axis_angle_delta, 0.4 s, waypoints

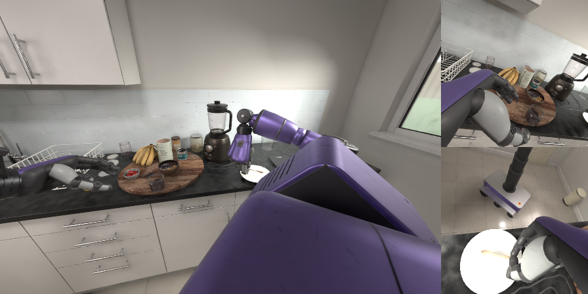R 405 -851 53, -3 -44 -90, -7 90 -43, 0, tips 30 72 195, 33 93 199, 12 79 110, -17 75 98, -39 74 89. L 795 -250 181, -44 -70 -56, -84 54 0, 99, tips 27 -19 218, 42 -144 220, 11 -145 220, -17 -70 116, -37 -68 104. Camera 110 -77 569, 50 -76 -41, -83 -55 1

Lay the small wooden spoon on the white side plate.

right position: -0.1 -0.1 -2.2; rotation: -0.63 0.61 0.48 0.1; thumb: 0.4 1.5 -0.7; index: 0.2 -1.7 -1.0; ring: 0.0 0.0 -0.1; little: 0.1 0.0 0.0
left position: 0.0 0.0 0.0; rotation: 0.31 -0.04 -0.95 0.1; gripper: 9.9; thumb: 0.0 0.0 0.0; index: 0.0 0.0 0.0; middle: 0.0 0.0 0.0; ring: 0.0 0.0 0.0; little: 0.0 0.0 0.0
